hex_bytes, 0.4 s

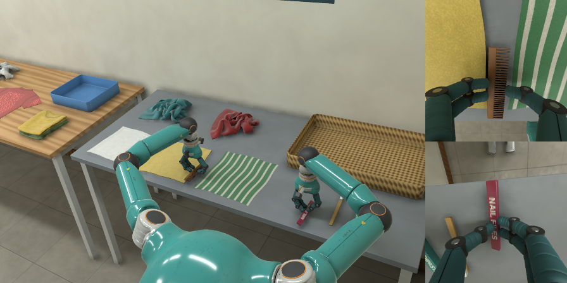R 236 1115 1156, -1 100 1, -85 -1 53, 4, tips 0 -11 144, 12 10 145, -12 10 145. L -184 1127 1435, 0 100 1, 83 0 -55, 24, tips 0 22 130, 12 -19 130, -12 -19 130. Base. Camera 1153, -5 56 82, 100 10 0

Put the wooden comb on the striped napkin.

800800800800800800FFF8008008008008008008008008008017FE792800800800EDB800800800800800800800800800800800800
